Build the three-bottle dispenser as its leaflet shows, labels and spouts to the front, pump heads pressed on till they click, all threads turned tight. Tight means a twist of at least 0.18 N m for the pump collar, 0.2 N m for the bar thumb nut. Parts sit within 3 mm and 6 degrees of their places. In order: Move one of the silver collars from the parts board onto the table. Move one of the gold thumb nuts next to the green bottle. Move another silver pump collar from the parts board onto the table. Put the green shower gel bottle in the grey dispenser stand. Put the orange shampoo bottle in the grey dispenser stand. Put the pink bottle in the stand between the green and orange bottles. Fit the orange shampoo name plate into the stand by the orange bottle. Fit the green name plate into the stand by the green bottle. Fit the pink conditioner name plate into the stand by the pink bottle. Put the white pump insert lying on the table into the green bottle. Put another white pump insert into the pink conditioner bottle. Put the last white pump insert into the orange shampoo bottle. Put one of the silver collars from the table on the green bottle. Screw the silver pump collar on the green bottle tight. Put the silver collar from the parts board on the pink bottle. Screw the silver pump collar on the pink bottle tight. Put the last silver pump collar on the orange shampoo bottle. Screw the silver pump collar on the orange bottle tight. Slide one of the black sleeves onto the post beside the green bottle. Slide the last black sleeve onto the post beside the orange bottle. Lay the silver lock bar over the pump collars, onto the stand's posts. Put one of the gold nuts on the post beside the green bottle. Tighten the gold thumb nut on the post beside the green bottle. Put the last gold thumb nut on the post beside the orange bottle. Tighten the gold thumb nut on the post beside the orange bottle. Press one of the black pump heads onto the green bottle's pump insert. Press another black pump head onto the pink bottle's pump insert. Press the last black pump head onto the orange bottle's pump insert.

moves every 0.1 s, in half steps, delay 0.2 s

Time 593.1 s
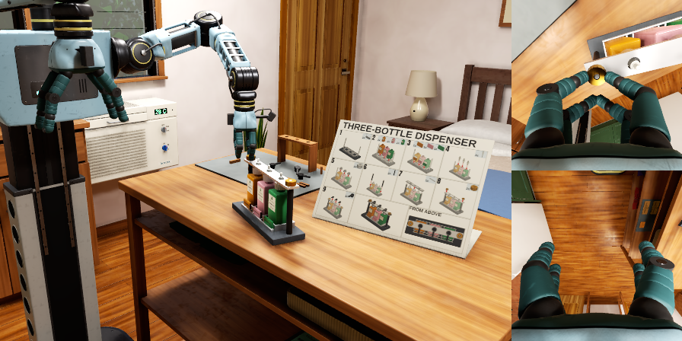C518 R427542451500600500574500567112t519434631i519566631m481566631r481434631e352501465 L493596582500600500513500401018t519517630i519483631m481495625r481505626e462508645

L496494505500538500500
L497494506499536498500
L497494506499536498500
L497494506499538498500
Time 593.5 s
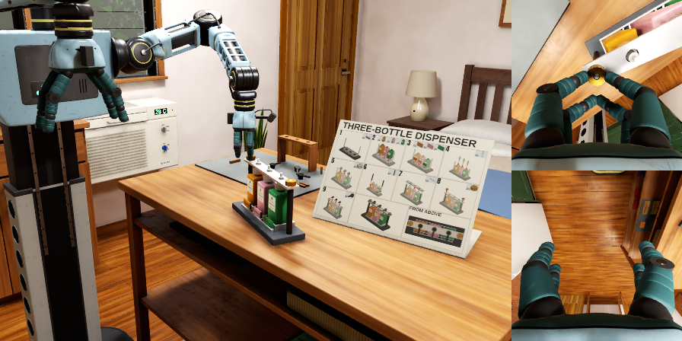C518 R427542451500600500574500567112t519434631i519566631m481566631r481434631e352501465 L493596583500600500492500400018t519517630i519483631m481495625r481505626e461508645

L497494506500538500500
L498494505500538500500
L498494505499538498500
L498494505499538498500
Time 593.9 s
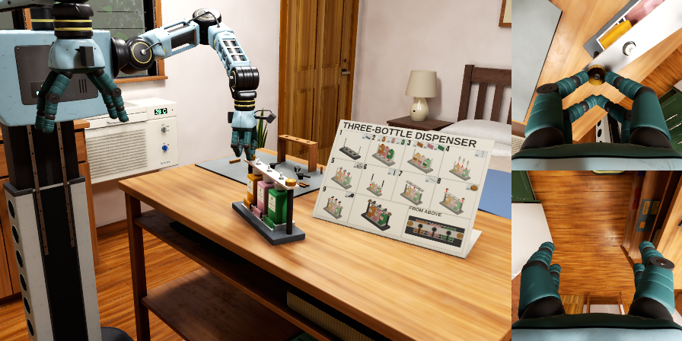C518 R427542451500600500574500567112t519434631i519566631m481566631r481434631e352501465 L493596584500600500472500404018t519517630i519483631m481495625r481505626e461507645

L498494505499538498500
L498494505499536498500
L497494504499536498500
L497494504499530498500
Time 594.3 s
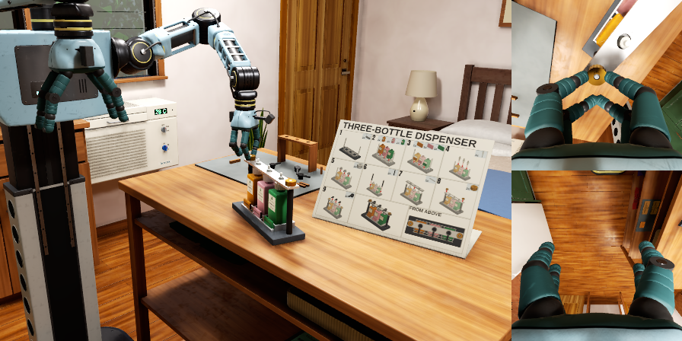C518 R427542451500600500574500567112t519434631i519566631m481566631r481434631e352501465 L494596585500600500453500412018t519517630i519483631m481495625r481505626e460506645

L498494501500524500500
L496498500500496500500t500474486i500541471r500475482
hold
hold
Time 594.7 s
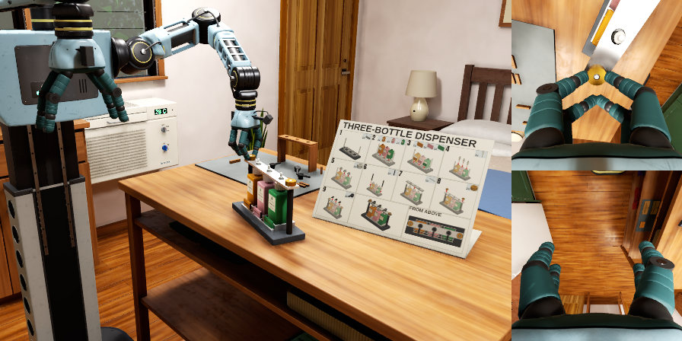C518 R427542451500600500574500567112t519434631i519566631m481566631r481434631e352501465 L494596586500600500440500420018t519517630i519483631m481495625r481505626e460506646

hold
hold
L498496501500510500500
L498496501499518498500
